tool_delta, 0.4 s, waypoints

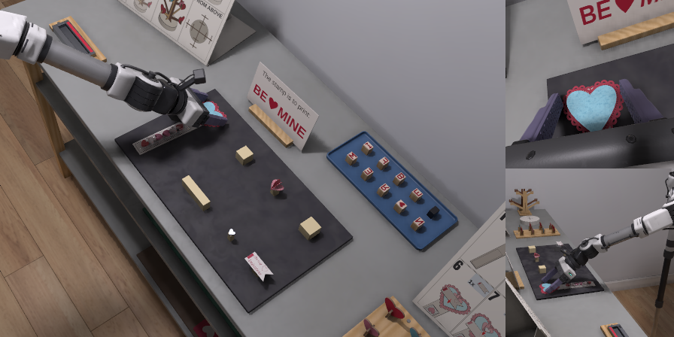R -6 1012 861, 63 66 41, 56 -1 -83, 76. Base. Camera 1040, 7 82 57, 100 -9 0

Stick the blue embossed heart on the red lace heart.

R506501491500500500460 B499500500
